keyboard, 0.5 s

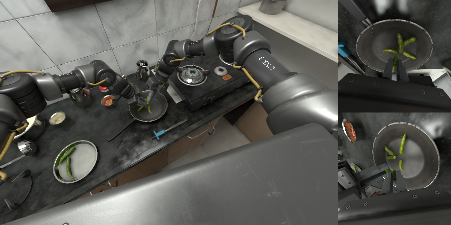R -101 584 457, -44 85 -29, 73 53 42, 11. L -144 599 440, 37 91 20, -26 -10 96, 12. Base. Head -17 58. Camera 681, 0 85 53, 100 0 0

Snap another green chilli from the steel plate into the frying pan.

R> f12 w2 i3 l5 x3 L> a4 r3 w1 k3 j5 x3
